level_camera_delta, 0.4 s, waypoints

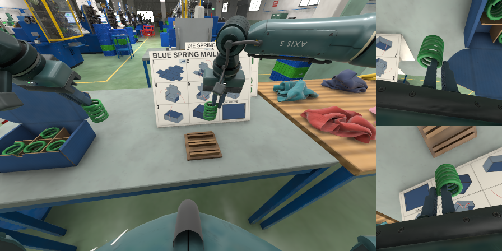R 102 230 389, 2 96 27, -99 -1 11, 10. L -298 176 315, 5 87 49, -99 -1 12, 11. Base. Head 0 40. Camera 360, 0 65 76, 100 0 0

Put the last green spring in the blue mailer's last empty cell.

R500499500500500500490 L500499500500500500489 B484536639
